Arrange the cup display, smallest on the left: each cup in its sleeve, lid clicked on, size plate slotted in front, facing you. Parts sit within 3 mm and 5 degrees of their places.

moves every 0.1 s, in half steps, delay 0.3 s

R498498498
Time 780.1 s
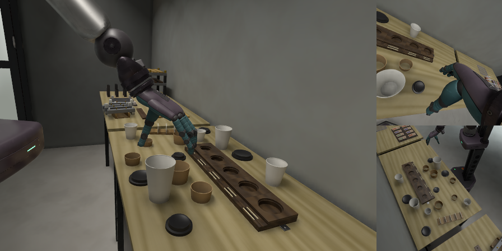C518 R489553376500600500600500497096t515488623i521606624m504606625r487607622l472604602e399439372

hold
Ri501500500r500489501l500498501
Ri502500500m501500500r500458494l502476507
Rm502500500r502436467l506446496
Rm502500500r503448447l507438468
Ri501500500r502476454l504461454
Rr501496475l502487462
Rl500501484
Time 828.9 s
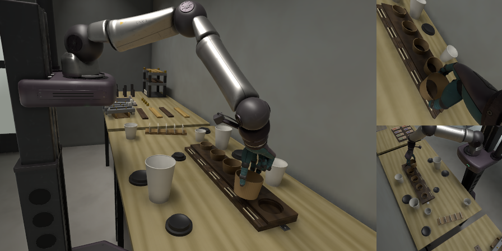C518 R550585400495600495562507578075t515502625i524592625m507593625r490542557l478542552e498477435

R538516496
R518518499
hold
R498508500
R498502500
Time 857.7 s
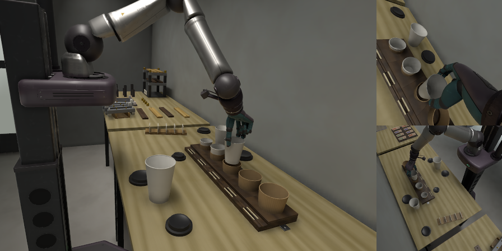C518 R548575447504600497565500576066t516505625i523586625m506586625r490541562l479540556e488456464

R498550500
R498544498
R496530501
R494518503502500500500t499506500i500497500m500497500
R498512500505500503500t499505500
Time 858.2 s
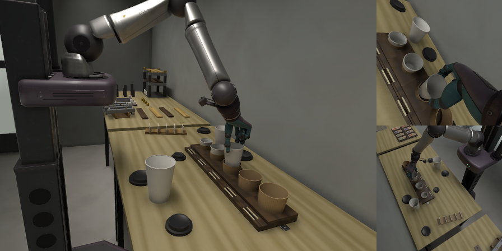C518 R548582447506600494565500576065t516506625i524585625m506586625r490542558l478541553e491461465

R503510495507500507500i500498500
R507514493507500509500t500505500r500500501
R505516493t500504500m500498500
R503512495t500501500i500499500m500499500r500500501
R499508496t500499500i500501500m500501500r500500499
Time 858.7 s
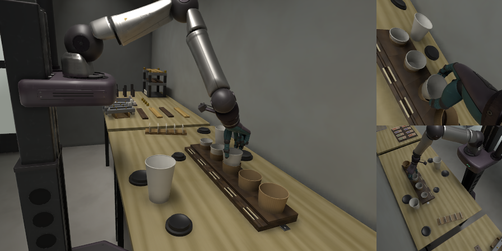C518 R548587447505600496565500576065t515506625i524585625m506586625r490542558l478541553e493464463

Rt500497500i500503500m500503500r500500499
Rt500495500i500506500m500505500
Rt500488500i500513500m500513500r500499503l500500502
Rt500492500i500511500m500511500r500499504l500500503
Rm500507500l500499503
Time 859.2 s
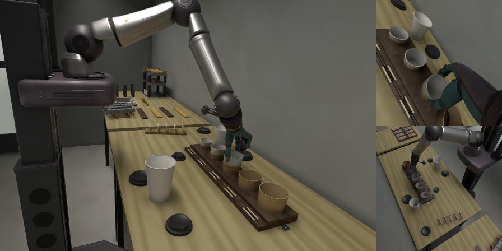C518 R548589447502600498565500576068t515504624i524587625m506587625r490542558l478541553e494467462

Ri500501500l500500503
R498494500r500500502
R498484500r500500502l500500502
R498468502r500500502
R497452505r500500502
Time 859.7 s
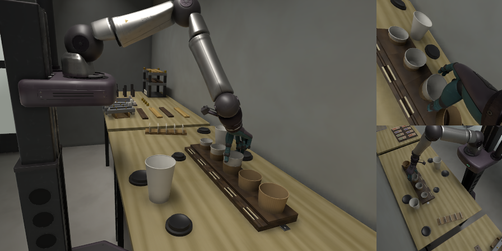C518 R549589446502600498565500576090t515494625i524599625m507599625r490541562l478540557e494467462

R497442519500498502500t500497500i500503500m500503500r500500502l501500501
R496438543502496502500
R497442573502494502500
R498452604502492502500l500499501
R499462624500492502500
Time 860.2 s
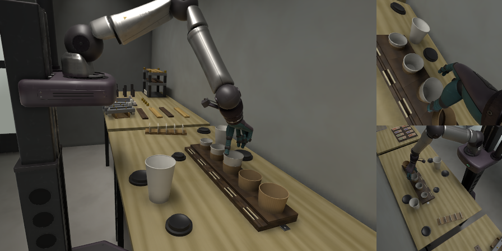C518 R548581448502600498565500576093t515493624i524601625m507600626r490541565l478540558e492463463

R498474636500490502500
R499482640500492500500
R501490641502492500500
R501496641502492502500
R501502641502492502500
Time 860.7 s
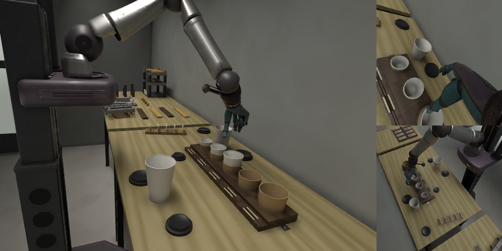C518 R548573471501600499560500580095t515491624i524602625m507602625r490541566l478539560e485455473

R501506639502492502500
R500512635502492500500
R500516621
R501524599
R503526570500498500500
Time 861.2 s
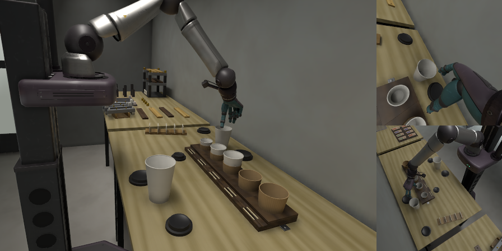C518 R549573500500600500556500583095t515491624i524602625m507602625r490541566l478539560e479456485

R500528540
R500522516
R498516502
hold
R500502498
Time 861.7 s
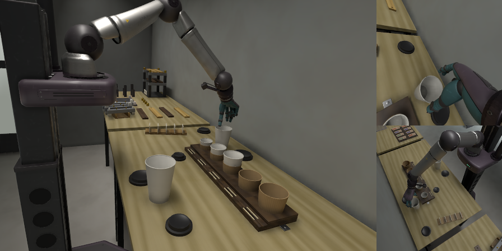C518 R550578517499600500554500584095t515491624i524602625m507602625r490541566l478539560e478462493

hold
hold
R499506496t500504501i500498500m500499500
R499514494t500509502i500496501m500497500r500500498l501500498
R499524494t500503501i500499500m500499500r500499500l501500500
R499530496t500505501i500498501m500497500r500500498l500500498
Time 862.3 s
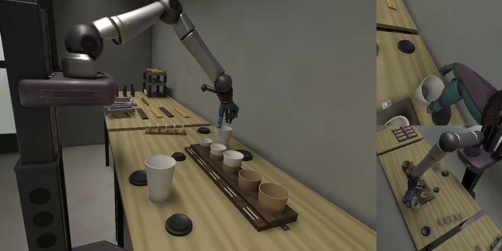C518 R550580518500600500554500584095t515491624i524602625m507602625r490541566l478539560e478463493

R498528498t500506499i500492500m500495500r500500501l500500501
R498524498t500506499r500500501
R498516498t500499499m500495500
R499512496t500494499i500506499m500495500
Rt500502500i500501500m500499500
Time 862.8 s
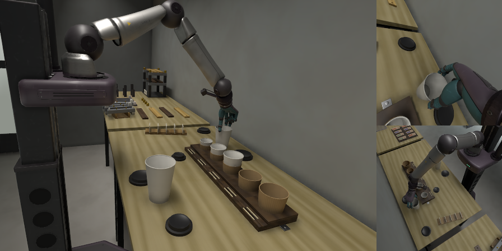C518 R550585517500600500553500584080t515501626i524595626m507597625r490540565l479539559e480466493

R499500496t501509501i500498500m500498500r500501498l500500498
R500490498r500500497l501500497
R499478494m500497500
R499460482t500505500i499497500m500496500r500500497l501501497
R499444464r500500497
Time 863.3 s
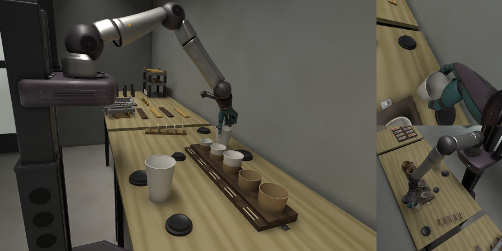C518 R550587517500600500554500584077t515502625i524594626m507594625r490541565l479539559e481468493

R501432437l500500498
R505426412t499506500i500497500m500496500r500500497l500500498
R510426391
R512432381500500500500
R517438372t500507500i500497500m500495499r499501499l500501499
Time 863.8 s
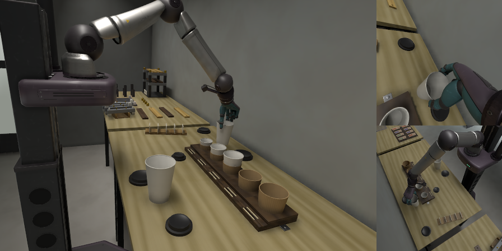C518 R550578511500600500554500584075t515503625i523593625m507593625r490540561l479540555e479462491

R518446368500500498500
R522454365500498498500
R522462363t500506500m500497500r500501499
R521468361498498498500t500504500m500498500r500501500
R519474362498498498500t500503500i500499500r500501501l500500501
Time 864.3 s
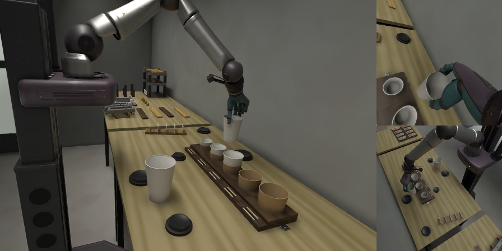C518 R553565486501600500554500584073t515504624i524592625m507592625r490541558l478541553e480453481

R517480360t500502500m500499500r500500502l500499502
R515486360500498498500t500501500i500500501r500499503
R513492358500498498500r500499503l501499502
R509500359497498496500m500499500l501500502
R503510360t500503501i500499500m500498501r500500502l501500502
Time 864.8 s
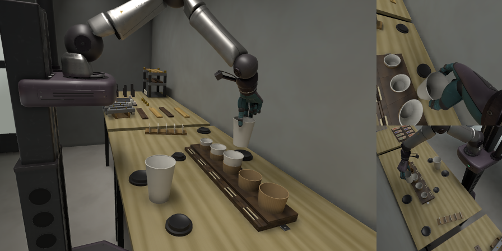C518 R558559458502600499552500585073t514503624i524592625m507592625r490542560l478540554e485452468

R496520367t501507501i500497500m500496501r500501500l501500500
R491528388m500496500r500501498l500501498
R487538413i500497500l500500498
R488538447t500507500m500496499r500500497l500500498
R492532475r500501497l500501498
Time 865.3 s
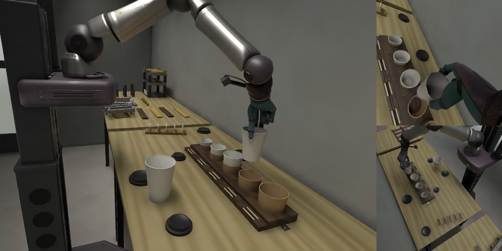C518 R559561430503600498551500586074t515503625i524592626m507592626r490541562l479540556e491458453

R495522493l500501498
R498512498
hold
hold
Rt500504500m500498500
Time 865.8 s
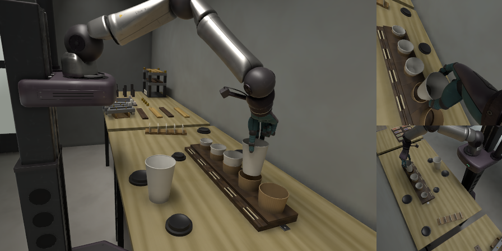C518 R558567421503600498551500586072t515504624i524591626m507591625r490542558l478541553e494463446

Rt500503500i500498500r500499501l500500501
Ri500499500
Rt500502500m500499500r500499502l501499502
Rr500500502l501499502
Rt500501500i499500500r500500503l501499502
R496498503l500499502
Rr500499502
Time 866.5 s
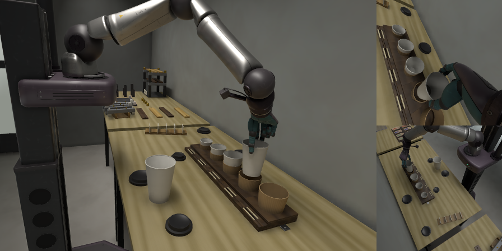C518 R558568421503600498551500586073t515503624i524591626m507592625r490541559l479540554e494464445

Ri501500500l500500502
Rt500503500i501499500l500500501
Rt500505500i501498500m500497500
Ri500498500r500500499l500500499
Rm500498500
R496502501500500498500t500503500
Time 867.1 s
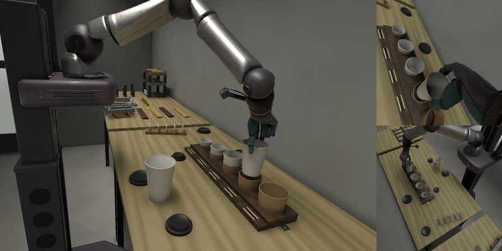C518 R558568421504600498551500586074t515502624i524592625m507592625r490541562l478539557e494464446

R494512499499500494500i500499500r500500501l501500500
R494524499t500502500m500499500l501500501
R494536499501500494500
R496544501r500500501l500500501
R498548500l500500501
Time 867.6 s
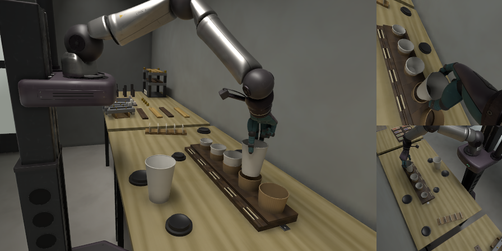C518 R558568421504600498551500586074t515503624i524592625m507592625r490540562l478539556e494464446

R498546500r500500501
R498544500i499500500
R496534501
R492524503r500500501
R496514503501500504500i500499500l500500501
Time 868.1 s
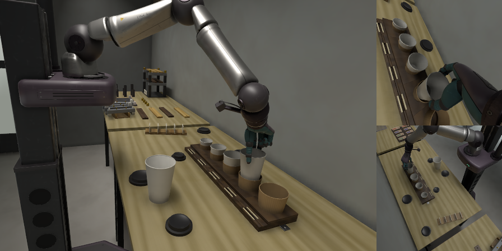C518 R558577421507600498551498586074t515502624i524592625m507592625r490540563l479539558e496469444

R500510498503500508500
R505512495505500509500
R507514493
R505514495503500504500t500501500m500499500
R502510500t500501500i499500500m500499500
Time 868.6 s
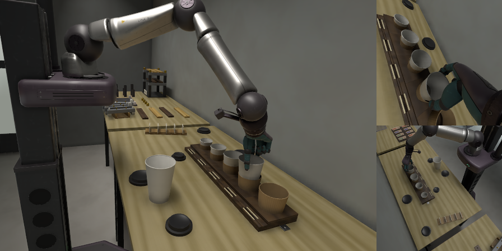C518 R557583421505600499551498586074t515502624i523592625m506592625r490540565l479539558e498473443

R500504500t500498500i500502500m500502500
R498502500t500496500i500505500m500505500
Rt500488500i500510500m500511500
Rt500488499i500510500m500511500r500500501
Rm500507500l500500501
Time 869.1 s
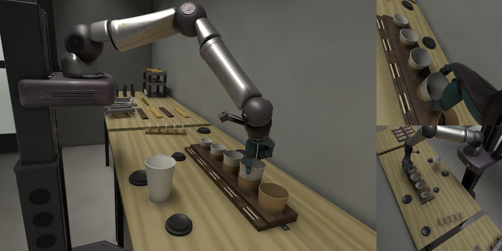C518 R558585421502600501551498586076t515502624i523593625m506592625r490540565l478539559e499477441

Rt501498500
R496496501
R496488501
R496474501
R494456499
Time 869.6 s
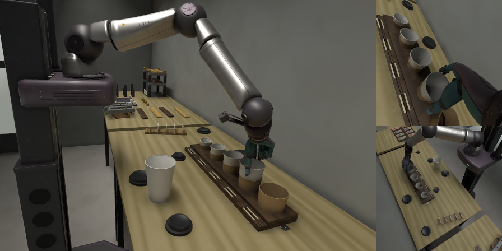C518 R558585421502600501551498586096t515489623i523604625m507604625r490540566l478539559e499477441

R488442498t500498499i500502499m500502500
R462440492
R433446484
R399456475500500502500
R376466470
